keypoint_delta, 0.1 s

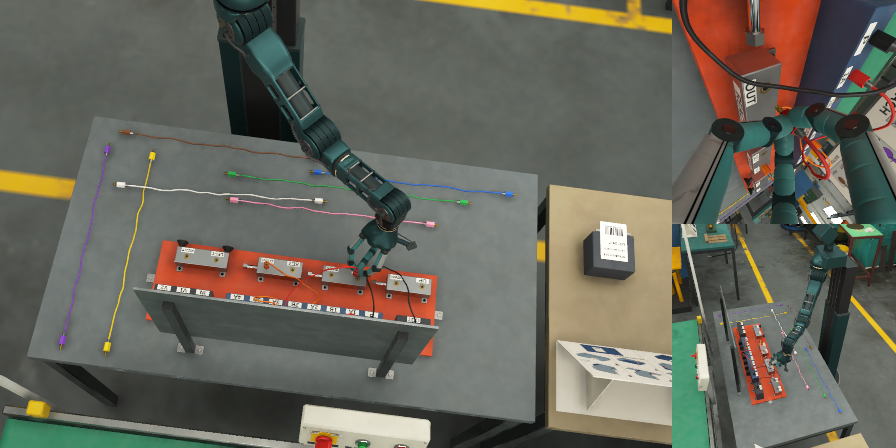R 174 1833 638, -41 73 -55, -44 -69 -58, 1, tips 0 0 147, 11 7 151, -11 7 151. Base. Camera 1927, 6 92 38, 100 -6 0

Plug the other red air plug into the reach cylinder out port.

R501502500508511510493489491t500514489i473485479m527485479 B500500500
